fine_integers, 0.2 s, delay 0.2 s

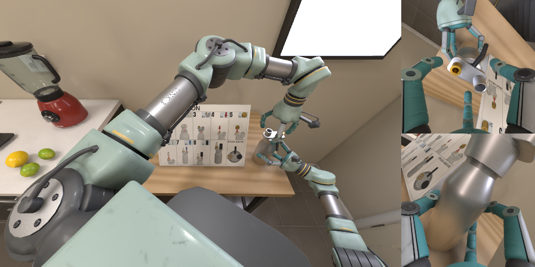R 593 -11 898, 19 98 1, 98 -19 -1, 64, tips 0 -62 146, 19 22 143, -19 22 142. L 575 -9 1020, 0 0 -100, -99 -15 0, 95, tips 0 54 146, 52 -30 146, -46 -27 146. Base. Head 33 47. Camera 94 42 1424, 57 37 -73, 54 -84 0
59317,-1138,89755,-13456,-11041,-13433,6437,0,-6159,14616,1913,2216,14273,-1939,2248,14225,57456,-863,102032,-23783,20484,24,9509,0,5351,14632,5201,-3004,14575,-4585,-2670,14614,0,0,0,5711,8203

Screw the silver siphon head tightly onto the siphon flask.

59281,-1088,89671,-13441,-11059,-13450,4965,0,-2663,14221,819,208,13474,-1024,42,13514,57489,-927,103392,-30850,5808,4,9258,0,5343,14620,4701,-2704,14675,-4643,-2714,14610,0,3,0,5702,8206
